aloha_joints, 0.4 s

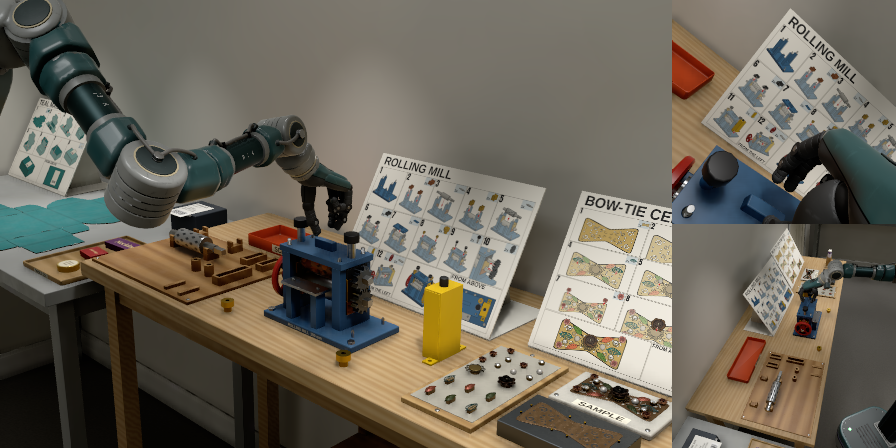R joints -47 38 52 111 43 -55 20, 273 -585 185, 5 -5 -100, 79 -61 7, 30, tips 15 25 124, 24 69 126, 6 69 125, -10 40 66, -22 39 60. Torso joints 893. Base. Camera -1207 -813 648, 95 13 -29, 14 -99 0
[-0.815, 0.656, 0.906, 1.933, 0.751, -0.965, 0.345, 0.31, 0.015, 0.025, 0.124, 0.024, 0.069, 0.126, 0.006, 0.069, 0.125, -0.010, 0.040, 0.066, -0.022, 0.039, 0.060, 0.893, 0.000, 0.000, 0.000]

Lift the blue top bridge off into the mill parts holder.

[-0.795, 0.628, 0.853, 1.885, 0.722, -0.902, 0.323, 0.31, 0.015, 0.025, 0.124, 0.024, 0.070, 0.125, 0.006, 0.070, 0.125, -0.010, 0.040, 0.067, -0.021, 0.039, 0.060, 0.893, 0.000, 0.000, 0.000]
